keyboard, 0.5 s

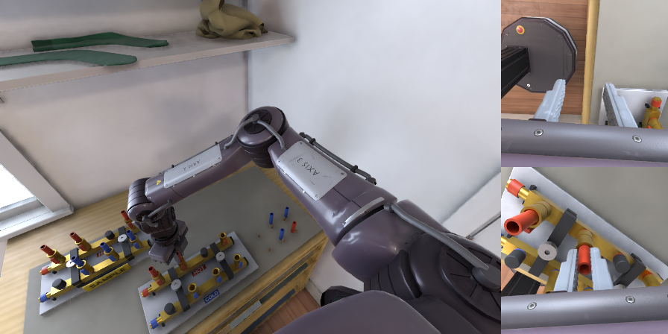R -221 631 289, 0 100 0, 26 0 96, 14. L -304 579 10, 0 100 0, -54 0 84, 46. Base. Camera 763, 0 67 74, 100 0 0

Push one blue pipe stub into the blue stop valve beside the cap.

R> r1 z12
